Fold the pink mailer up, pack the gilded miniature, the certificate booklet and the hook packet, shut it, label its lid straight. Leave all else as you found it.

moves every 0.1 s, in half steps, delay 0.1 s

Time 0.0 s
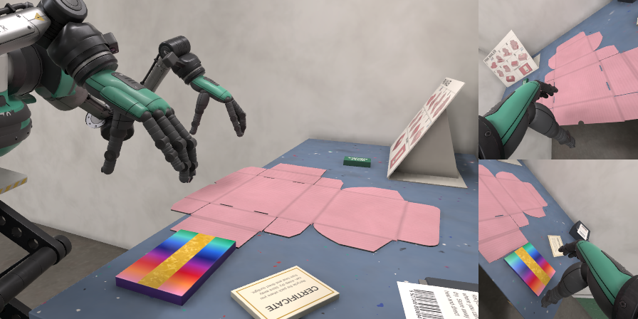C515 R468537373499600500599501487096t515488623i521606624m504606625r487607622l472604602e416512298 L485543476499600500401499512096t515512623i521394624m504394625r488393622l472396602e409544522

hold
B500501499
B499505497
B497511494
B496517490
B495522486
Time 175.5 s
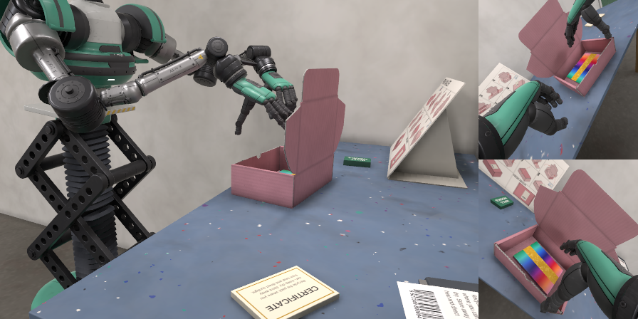C515 R513543474507600503596494472096t515481620i521612620m504613622r487613618l473609599e413524449 L527540536505600493446509584030t515476625i521431626m504430625r488431621l472429609e467511627

R406494469498480499500 L448496522500496500500
R399492466497478501500 L447496524500496500500
R397494465496478500500e398486439 L446498526500496500500
R397494465497478501500 L446498526500496500500
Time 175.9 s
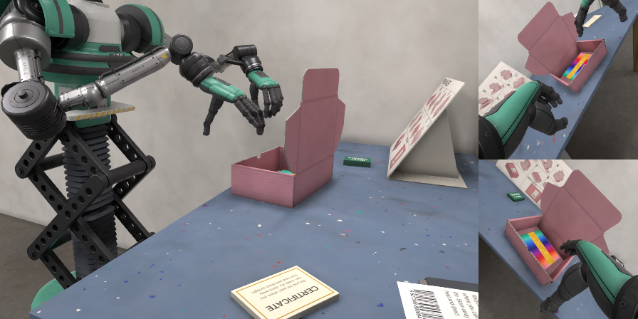C515 R493541468508600502599492486096t515481620i521612620m504613622r487613618l473609599e396526438 L516540540505600493444509582030t515476625i521431626m504430625r488431621l472429609e461508636

R397494465498476499500 L446498526500496500500
R397494465498476499500 L446498526499494502500
R403494468497478501500 L449498525
R412494472497482501500 L453498520502496501500
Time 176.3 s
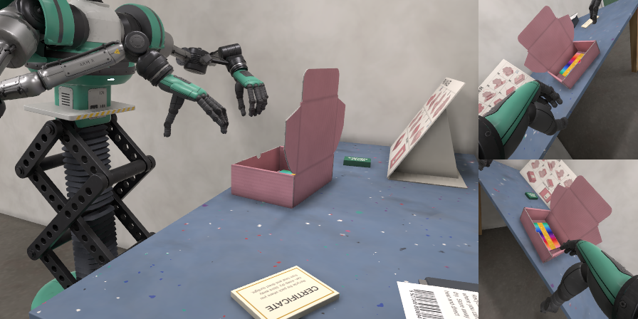C515 R472540460509600501600491503096t515481620i521612620m504613622r487613618l473609599e371518426 L505539546506600492441509580030t515476625i521431626m504430625r488431621l472429609e455500646

R434494480499486502500 L466498515
R458496487499490502500 L478500510
R481498493 L489500504499500502500
R495500497
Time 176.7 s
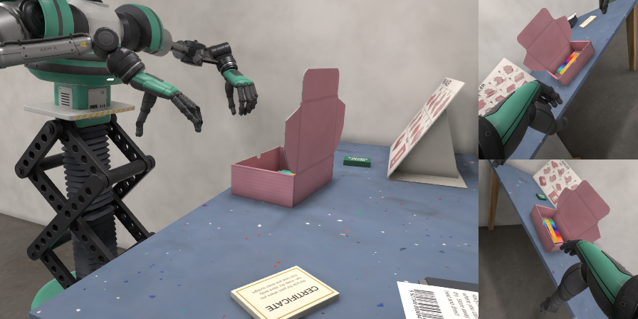C515 R459539456509600501599491512096t515481620i521612620m504613622r487613618l473609599e354503420 L498539549506600493440509579030t515476625i521431626m504430625r488431621l472429609e451493651

hold
hold
B500499499
B504491496
B511478490
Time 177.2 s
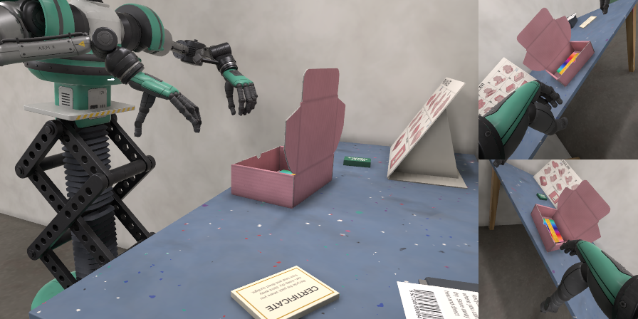C515 R459539456508600501599492512096t515481620i521612620m504613622r487613618l473609599e353501420 L498539549505600493440509579030t515476625i521431626m504430625r488431621l472429609e451492651

B518465484
B522457481
L501500489 B521457481
B517466484
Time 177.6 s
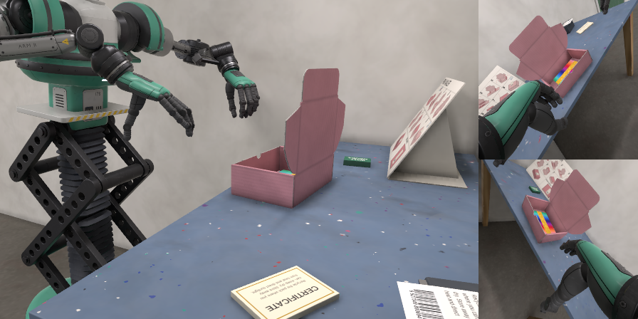C515 R456539439508600500599492508096t515481620i521612620m504613622r487613618l473609599e349501407 L499539530505600493443509582030t515476625i521431626m504430625r488431621l472429609e456492634

B510481490
hold
hold
hold
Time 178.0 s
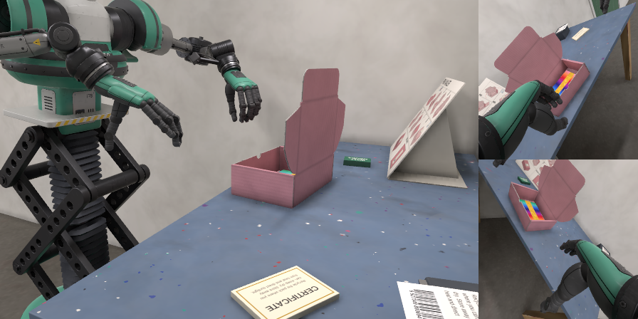C515 R454540424508600501600492505096t515481620i521612620m504613622r487613618l473609599e345501397 L499539514505600493446508584030t515476625i521431626m504430625r488431621l472429609e460492620

hold
hold
hold
hold
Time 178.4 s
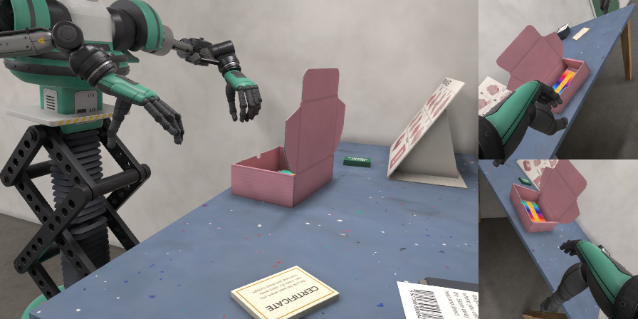C515 R454539426508600500600492505096t515481620i521612620m504613622r487613618l473609599e346501398 L499539516505600493446509583030t515476625i521431626m504430625r488431621l472429609e460492621

hold
hold
hold
hold
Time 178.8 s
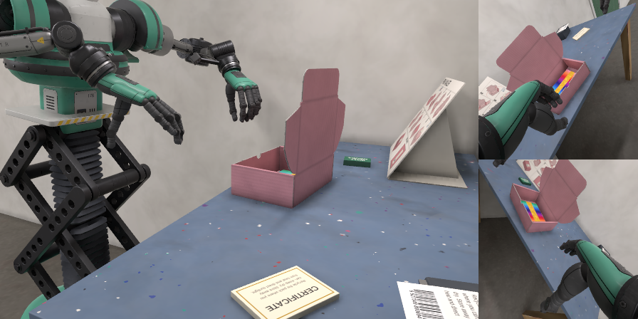C515 R454539426508600500600492505096t515481620i521612620m504613622r487613618l473609599e346501397 L499539515505600493446509583030t515476625i521431626m504430625r488431621l472429609e460492621

R500498500 L500498500
R499496502e502504496 L499496502e502504501
Re503508493 Le504510502
Re505514489 Le506514501
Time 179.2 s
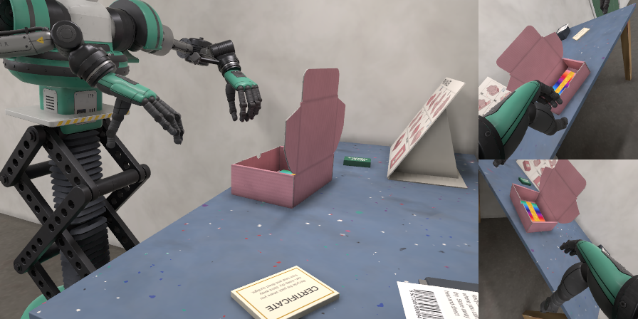C515 R454539426508600500600492505096t515481620i521612620m504613622r487613618l473609599e346501397 L499539515505600493446509583030t515476625i521431626m504430625r488431621l472429609e460492621

Re505514489 Le508514502
Re505516489 Le508516502
Re505514489 Le506516501
Re506514492 L500498500e506516501
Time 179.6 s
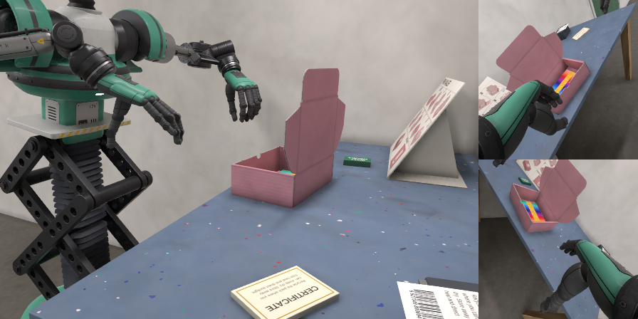C515 R454539426508600500600492505096t515481620i521612620m504613622r487613618l473609599e347504395 L499539515505600493446509583030t515476625i521431626m504430625r488431621l472429609e461496621

R500498500e506514492 L500500500e504514500
R500500500e505512494 Le504510500
R500504500e502510496 L500502500
R500500500
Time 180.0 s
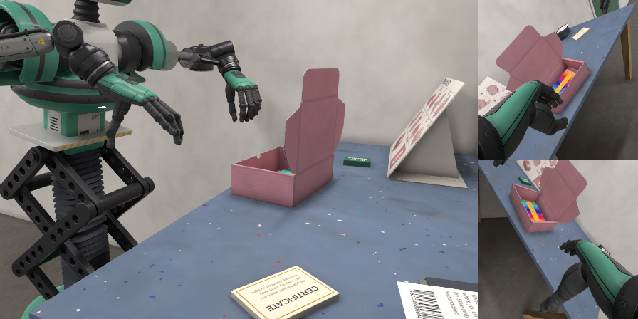C515 R454539426508600500600492505096t515481620i521612620m504613622r487613618l473609599e348507393 L499539515505600493446509583030t515476625i521431626m504430625r488431621l472429609e462499621

hold
hold
hold
L500500500
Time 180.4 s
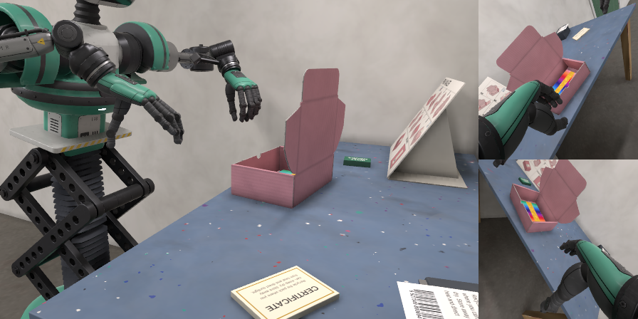C515 R454539426508600500600492505096t515481620i521612620m504613622r487613618l473609599e348508393 L499539515505600493446509583030t515476625i521431626m504430625r488431621l472429609e462499621

R501500498t500504502i500498502m500498502r500497502l499497502
R510500489500504500500t500505503i500496503m500496503r500495503
R523502473502512501500t500504502i500498501m500499500
R543504451504520500500t500511503i500493502m500496501
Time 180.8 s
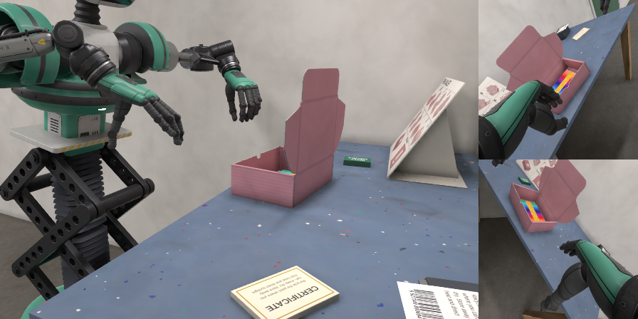C515 R455539425508600500600492504096t515483621i521611622m504611623r487611620l472605602e349508393 L499539515505600493446509583030t515476625i521431626m504430625r488431621l472429609e462498621

R559504435504528500500t500501501i500498501m500498501
R570506425504534500500
R575506420504536500500
R577506417503536499500
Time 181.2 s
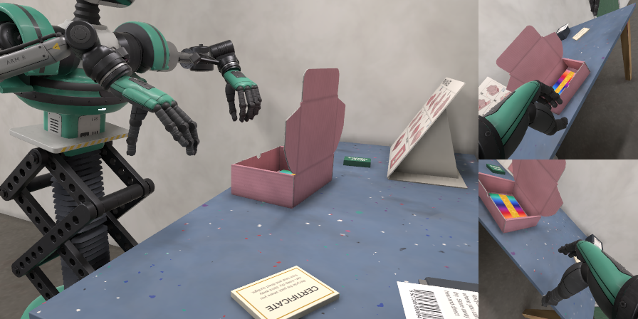C515 R466540412508600502599492485096t515488623i521606624m504608625r487608621l472604602e360520393 L499539515505600493446509583030t515476625i521431626m504430625r488431621l472429609e462498621

R577504417503536499500
R575506416504536500500
R576506414504538500500
R576506414504538497500
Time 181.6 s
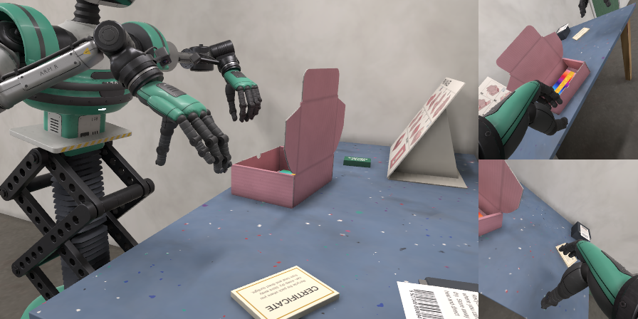C515 R480541397508600503593494463096t515486622i521608624m504608625r487608621l472604602e378527395 L499539515505600493446509583030t515476625i521431626m504430625r488431621l472429609e462498621

R576506414504536497500
R576506414503536499500 L500500500
R576506414503538499500
R574508418504538497500
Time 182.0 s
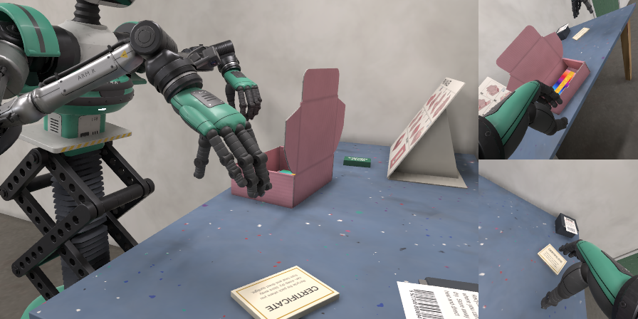C515 R499543377509599505578497437096t515486622i521608623m504608625r487608621l472604602e396526399 L499539515505600493446509583030t515476625i521431626m504430625r488431621l472429609e462499621

R570512422504534497500
R556528438501528498500
R539546454500520500500
R521564474498512499500
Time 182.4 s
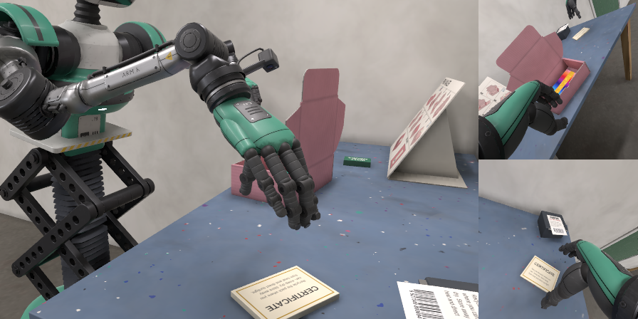C515 R512545363510599506562499422096t515486622i521608623m504608625r487608621l472604602e415518406 L499539515505600493446509583030t515476625i521431626m504430625r488431621l472429609e462499621

R508570488
R500562496
R497540496
R498520499
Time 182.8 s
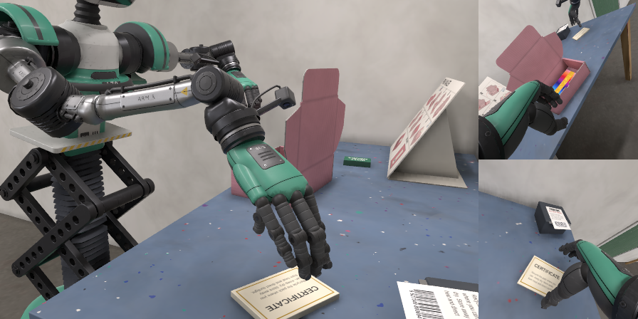C515 R516559358510599505557498418096t515486622i521608623m504608625r487608621l472604602e419519410 L499539515505600493446509583030t515476625i521431626m504430625r488431621l472429609e462499621

hold
hold
R500500500
R500502500
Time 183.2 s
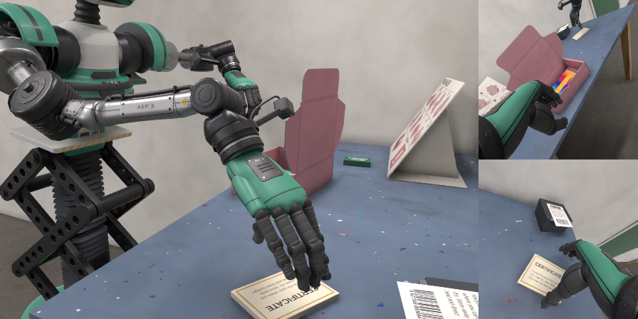C515 R516562358511599505556498417096t515486622i521608623m504608625r487608621l472604602e418520410 L499539515505600493446509583030t515476625i521431626m504430625r488431621l472429609e462499621

R500508500
R501518498
R501530498
R501536498
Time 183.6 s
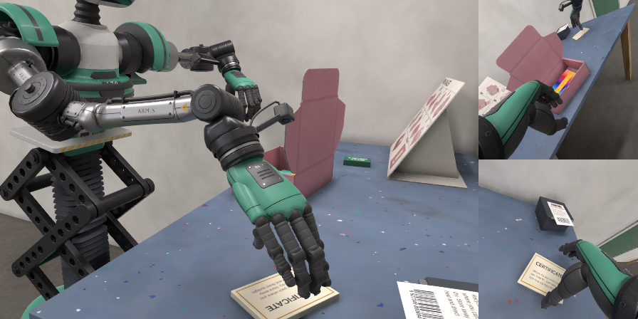C515 R516564358511599505556498417096t515486622i521608623m504608625r487608621l472604602e419520410 L499539515505600493446509583030t515476625i521431626m504430625r488431621l472429609e462499621

R501538498
R501536498
R500532500
R499526502
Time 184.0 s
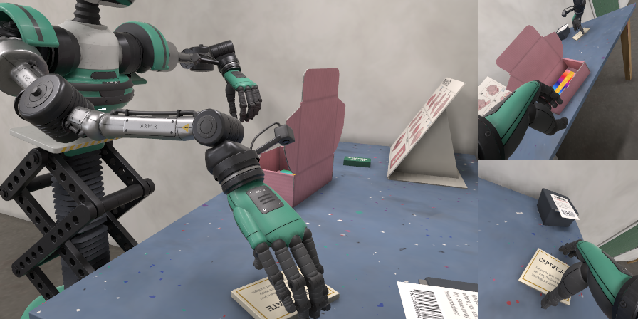C515 R516573358511599505556498418096t515486622i521608623m504608625r487608621l472604602e420522412 L499539515505600493446509583030t515476625i521431626m504430625r488431621l472429609e462499621

R500518500
R500512500
R498508499
R498508499502500501500
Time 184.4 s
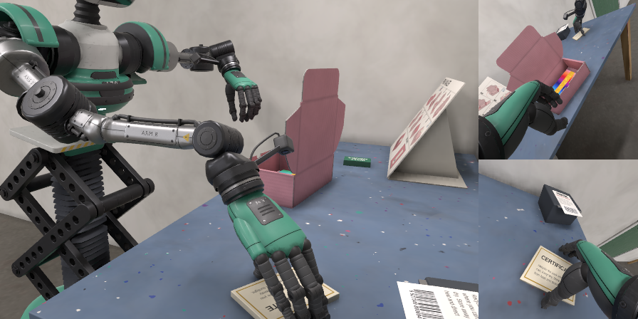C515 R516576358511599504556497418096t515486622i521608623m504608625r487608621l472604602e421522413 L499539515505600493446509583030t515476625i521431626m504430625r488431621l472429609e462499621

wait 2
Rt500504501i500496501m500498501r500496500l500497502
Rt500509502i500490502m500492501r500491500l500493504
Rt500512502i500488502m500489501r500488500l500490505
Ri500491501r500487500l500490504
Rt500513501i500490500m500489501r500494500l500496502
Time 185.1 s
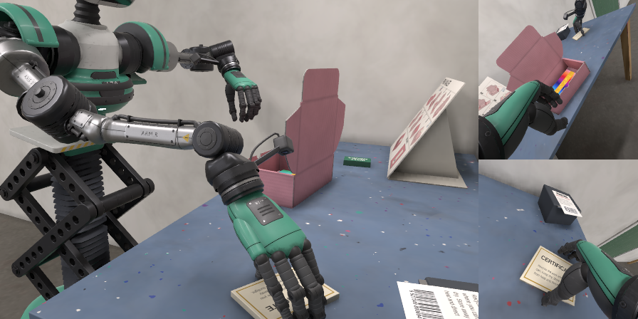C515 R516576358511599504557497418096t515490623i521598625m504605625r487600621l472598606e421522413 L499539515505600493446509583030t515476625i521431626m504430625r488431621l472429609e462499621

Rt500508501i500496500m500487501r500494500l500497501
Rt500505501i500497500m500487501r500496500
Rt500510502m500499501r500498500l501500500
Rt500519502i500492501m500500501r500498500l500501500
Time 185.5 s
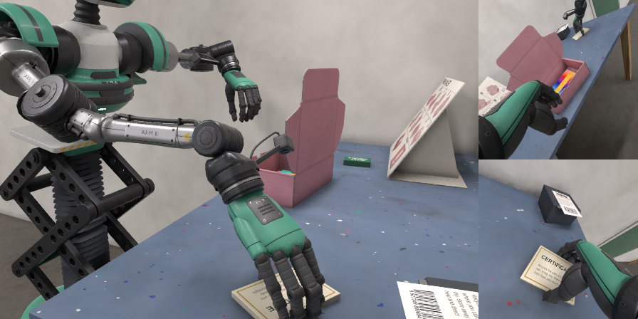C515 R516575358511599504557497418084t515495624i521593625m504596625r487592621l472592608e421522413 L499539515505600493446509583030t515476625i521431626m504430625r488431621l472429609e462499621

Rt501528501i500489501m500499501
Rt501526501r501496501
Ri500488500m500496500
Rt500523500i499487500
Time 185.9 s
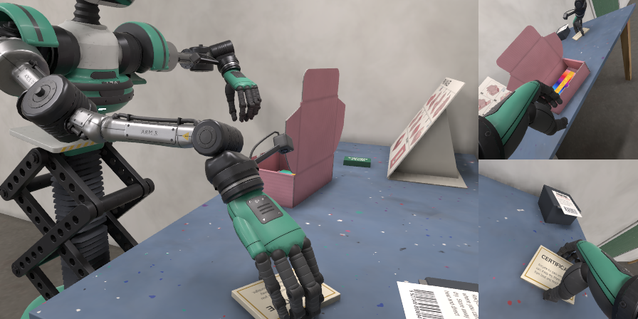C515 R516575358511599505557498418082t515498625i521593626m504597626r487593621l473593608e421522413 L499539516505600492446509583030t515476625i521431626m504430625r488431621l472429609e462499621

Rr500496500
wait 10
Ri500486501r501495500
hold
hold
